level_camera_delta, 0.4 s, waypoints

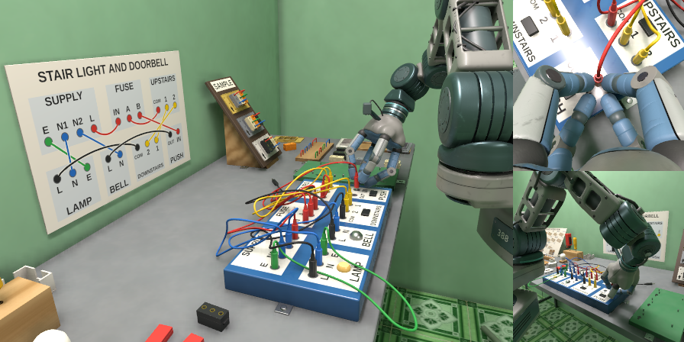R 239 328 857, -50 79 -35, 6 43 90, 17, tips 0 -19 157, 18 0 157, 0 17 157, -17 0 157. Base. Camera 396, -2 33 94, 100 5 0

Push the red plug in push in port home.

R488495491525504462512t500496500i506500500m500506501r495500501 B500500500
